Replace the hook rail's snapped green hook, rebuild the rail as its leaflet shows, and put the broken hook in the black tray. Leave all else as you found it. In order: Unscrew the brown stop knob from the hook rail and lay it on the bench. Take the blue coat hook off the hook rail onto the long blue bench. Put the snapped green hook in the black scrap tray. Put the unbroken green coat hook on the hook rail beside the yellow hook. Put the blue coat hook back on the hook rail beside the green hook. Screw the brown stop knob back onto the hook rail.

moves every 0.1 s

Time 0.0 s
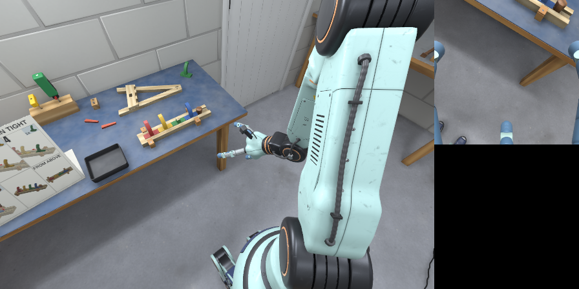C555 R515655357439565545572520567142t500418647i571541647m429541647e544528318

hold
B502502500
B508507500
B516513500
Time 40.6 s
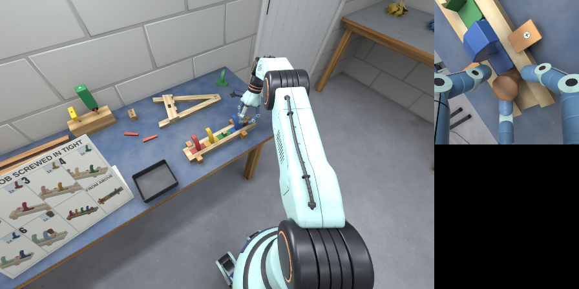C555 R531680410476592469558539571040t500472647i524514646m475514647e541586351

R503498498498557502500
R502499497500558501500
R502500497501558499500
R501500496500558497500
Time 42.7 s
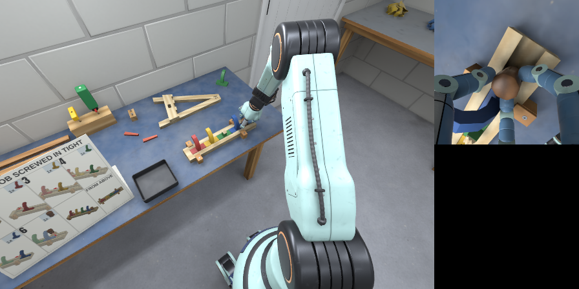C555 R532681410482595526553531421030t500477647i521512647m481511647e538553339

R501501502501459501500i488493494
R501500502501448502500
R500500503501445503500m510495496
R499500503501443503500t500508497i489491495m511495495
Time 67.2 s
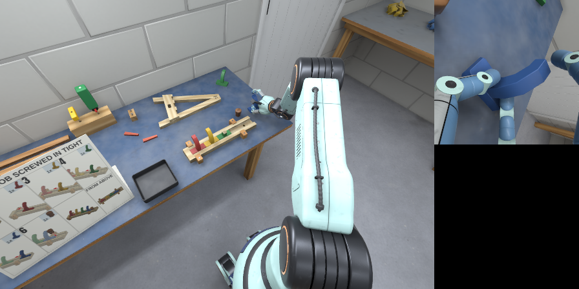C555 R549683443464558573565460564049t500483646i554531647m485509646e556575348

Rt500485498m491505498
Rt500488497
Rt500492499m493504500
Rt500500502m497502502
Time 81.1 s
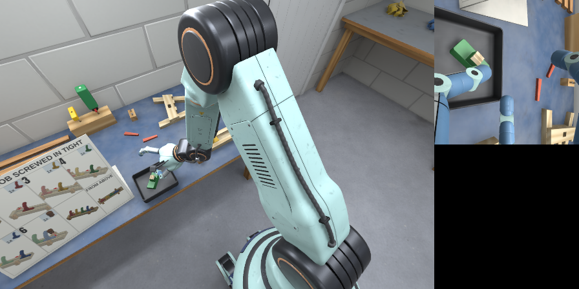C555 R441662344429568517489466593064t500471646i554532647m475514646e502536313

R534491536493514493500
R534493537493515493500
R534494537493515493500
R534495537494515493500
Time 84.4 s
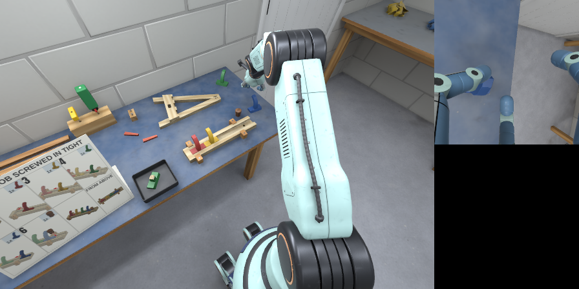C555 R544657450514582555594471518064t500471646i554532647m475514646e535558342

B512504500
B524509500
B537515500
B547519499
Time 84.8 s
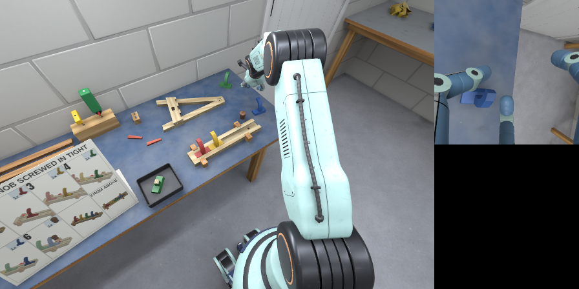C555 R544656451514582556594472518064t500471646i554532647m475514646e534558342

B553520499
B556521499
B555522500
B551521500
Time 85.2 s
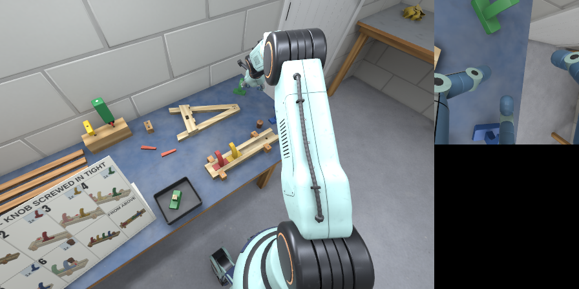C555 R544657450514582555594472518064t500471646i554532647m475514646e535558342

B544517500
B534513499
B523509499
R502499499 B511504500
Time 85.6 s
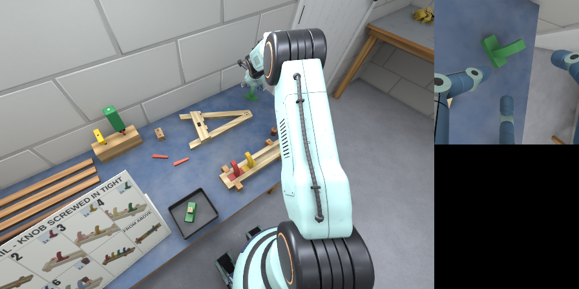C555 R544657450515582555594471518064t500471646i554532647m475514646e536558341

hold
hold
hold
hold
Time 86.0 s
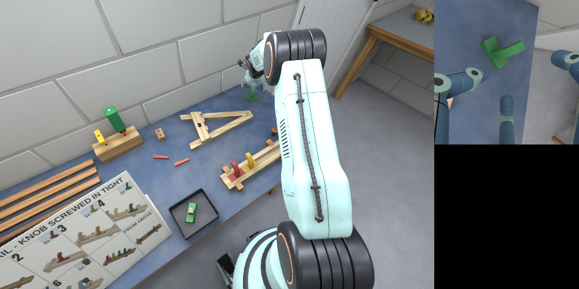C555 R544657450514582555594472518064t500471646i554532647m475514646e535558342

hold
hold
hold
R501508504
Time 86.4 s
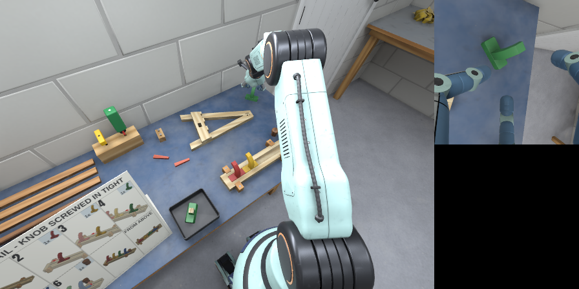C555 R544657450514582555594471518064t500471646i554532647m475514646e535558342

R503518509500499500500
R505527513500498500500
R505531514501498500500
R504527512501498500500
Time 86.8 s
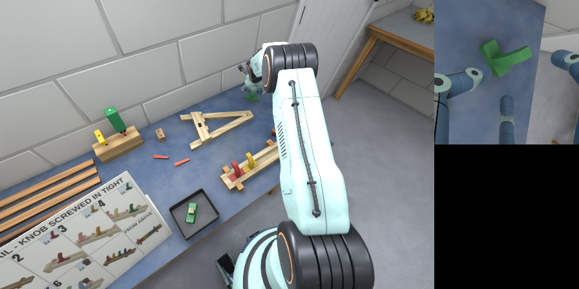C555 R546667455513582556594471520064t500471646i554532647m475514646e537569347

R503519509
R502509504500499500500
hold
R500499500
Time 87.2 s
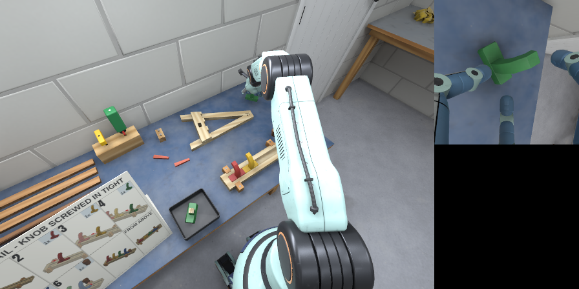C555 R547673458512582556593471522064t500471646i554532647m475514646e537574349

hold
R500501501
R501506505
R501511509
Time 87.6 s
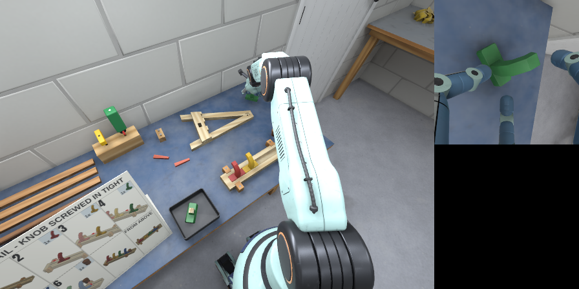C555 R547674459512582556593471522064t500471646i554532647m475514646e538576349

R502515511
R502516512
R502514510501500500500
R502512507
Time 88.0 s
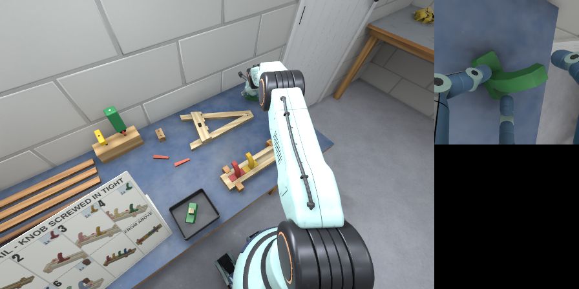C555 R548681463512582556593471521064t500471646i554532647m475514646e538587351

R502510506
R501509504
R500505503
hold
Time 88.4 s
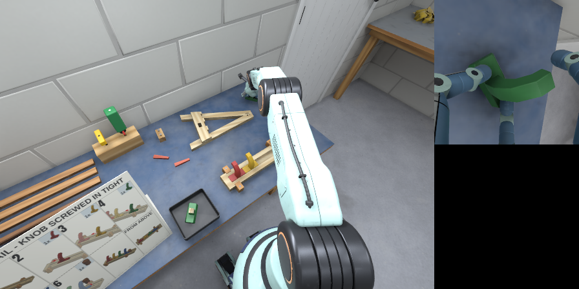C555 R548684465512582556593471521064t500472646i554532647m475514646e539592352

R500500500
hold
Rt500508500m508495500
Rt500514501m510494500
Rt500515500
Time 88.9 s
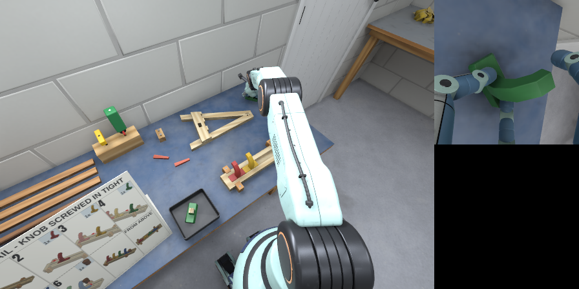C555 R548684465512582556593471521053t500481647i554532647m482510647e539592352

Rt500507500
Rt500501499
Rt500499498m504496499
Rt500498498m505494498
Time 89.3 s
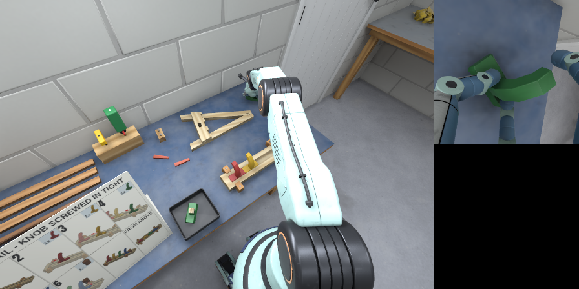C555 R548684465512582556593471521050t500482646i554532647m484510647e539592352

Rt500499498m506493498
Rm506493497
Rt500503499m504495497
hold
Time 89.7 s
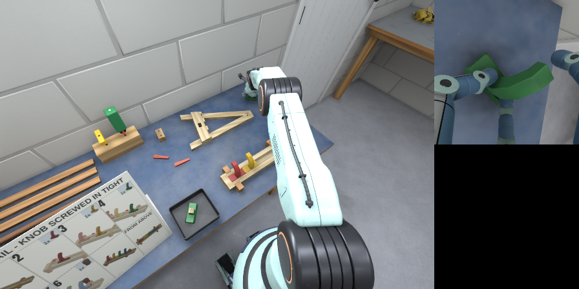C555 R548684465512582556593471521050t500480646i554532647m487507646e539592352

hold
R500493500
R500487500
R500485500
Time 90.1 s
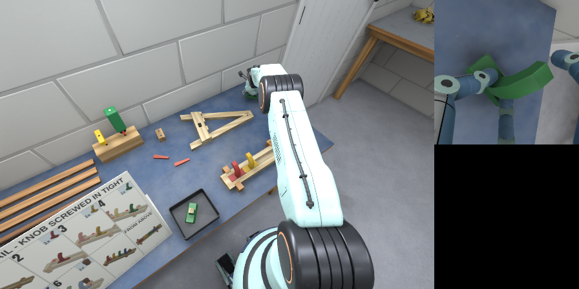C555 R548680465512582556593471521050t500480646i554532647m487507646e539590352

R500488500
R500492500
hold
hold
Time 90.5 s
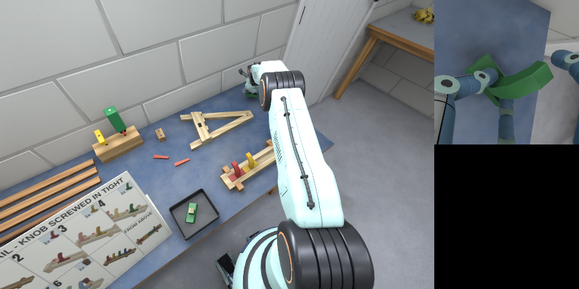C555 R548677465512582556593471521050t500480646i554532647m487507646e539587352

hold
hold
R506494492498501500500
R512487484496501500500
R518479475495501500500
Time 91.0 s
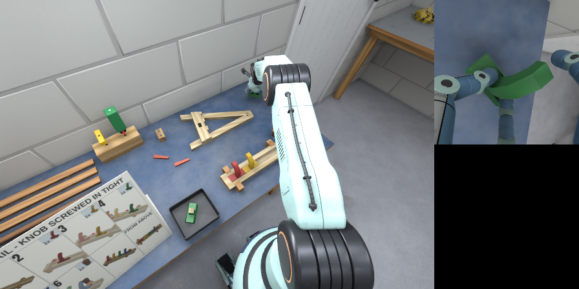C555 R552674460513584553594472521050t500480646i554532647m487507646e540581351

R522476468494501499500
R525475464494501499500
R527477462494500500500
R529479462493497500500
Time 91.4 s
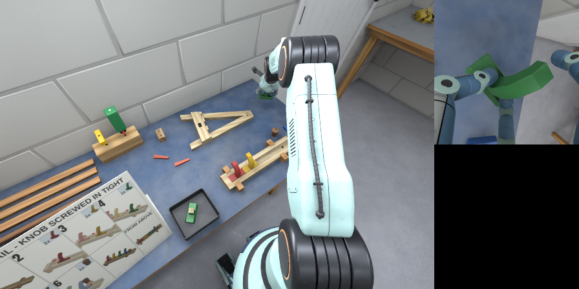C555 R563663444513588546593473524050t500480646i554532647m487507646e544562344

R530481461493495500500
R531484460494494500500
R532488460495491500500
R533493459495488501500
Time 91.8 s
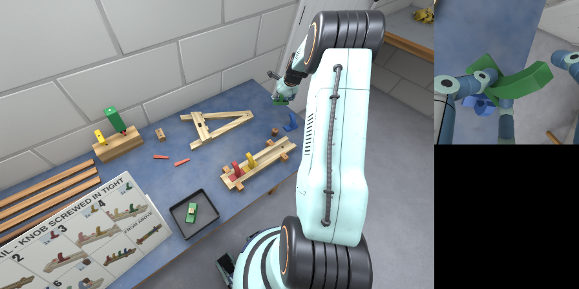C555 R576657426508591541590476537050t500480646i554532647m487507646e551547335

R533498459496486502500
R533505460497482503500
R533511461499479504500
R529518465502478506500
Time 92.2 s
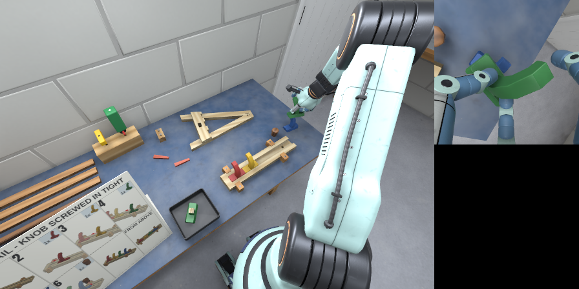C555 R590660409492592539577481561050t500480646i554532647m487507646e563542329

R525522469505478507500
R522526473508479508500
R517529476510480508500
R510529481510483507500
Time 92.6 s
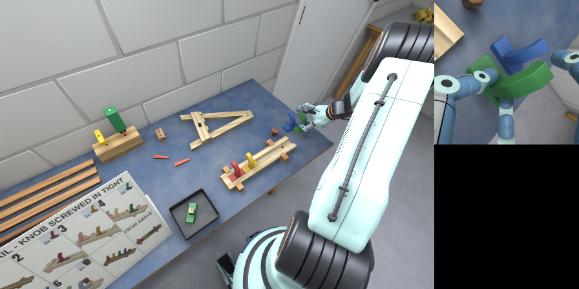C555 R598672397468584544558480579050t500480646i554532647m487507646e578550328

R504527484509486506500
R497521488505492504500
R493514491
R493506495
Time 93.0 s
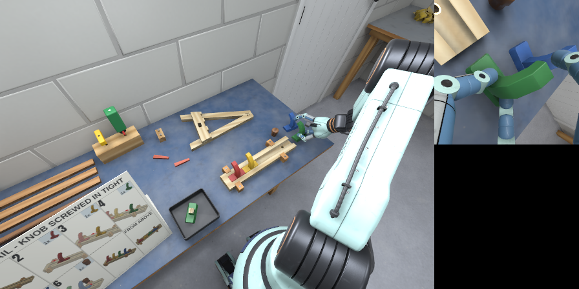C555 R596680392460579546550478583050t500480646i554532647m487507646e586557330

hold
hold
hold
R497501498498500500500
R493501496496501500500
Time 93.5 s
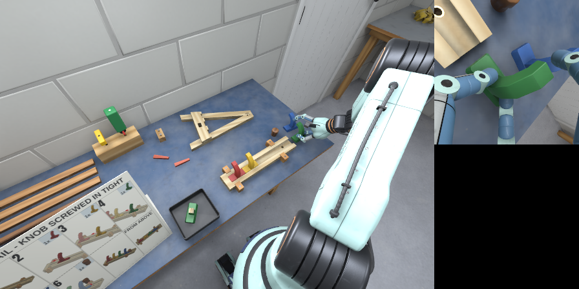C555 R595680392460580545551479584050t500480646i554532647m487507646e585557330

R493501496497501500500
R494500496
R494500496
R494500496
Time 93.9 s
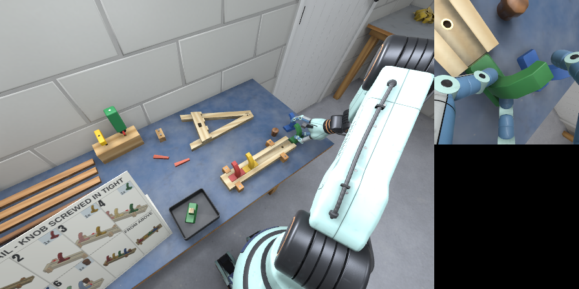C555 R592680390460581543551481584050t500480646i554532647m487507646e583555330

R494500496
R495500497
R497501498
R499501499499500500500
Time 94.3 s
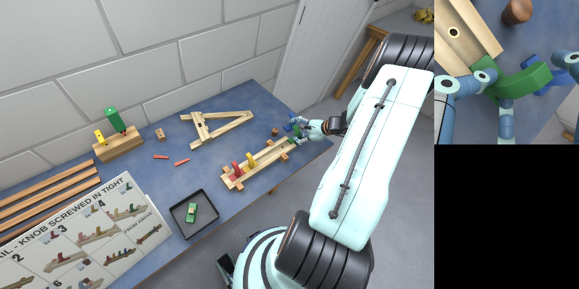C555 R590680389460581543551481584050t500480646i554532647m487507646e583555330

hold
hold
R496500497498500501500
R491500495496501502500
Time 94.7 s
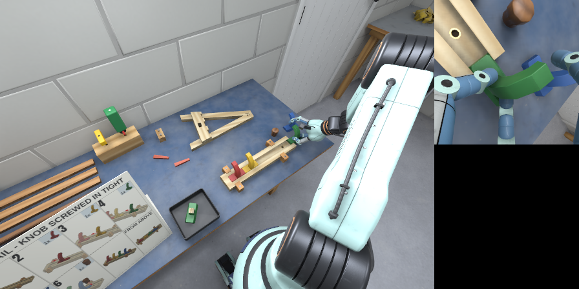C555 R589680388460582541551483584049t500480646i554532647m487507646e582554330

R488500493496501502500
R486500490
R483500488499500500500
R481501488
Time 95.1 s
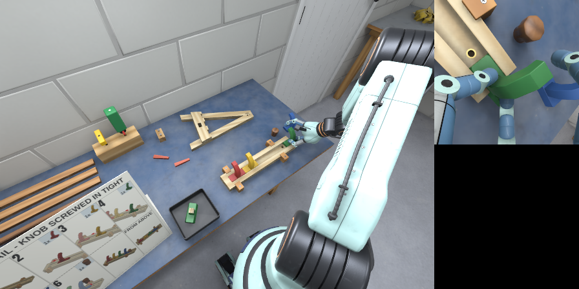C555 R583680384459583539553487584049t500480646i554532647m487507646e579552330

R478500486
R476500484
R473500482
R471500481500500499500
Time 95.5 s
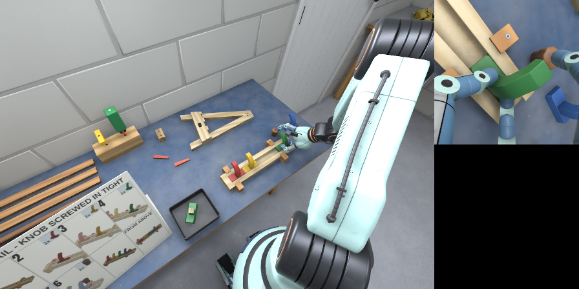C555 R572680377459583539553487584049t500480646i554532647m488508645e574548329

R471500480
R470500480
R471500481500499500500
R472500481501499499500
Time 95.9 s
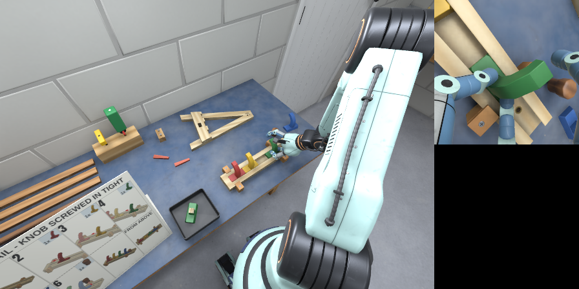C555 R559680369460583539552485584049t500480646i554532647m487507646e567544329

R476500484
R481500487
R486500491500500500500
R491500494500500499500
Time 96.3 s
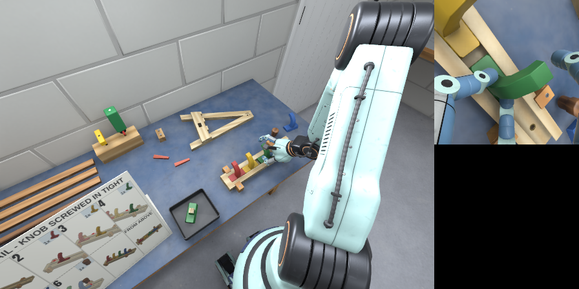C555 R551680363461583540552484584049t500480646i554532647m487507646e562542329

R493500495
R493500495501500499500
R495500497
hold
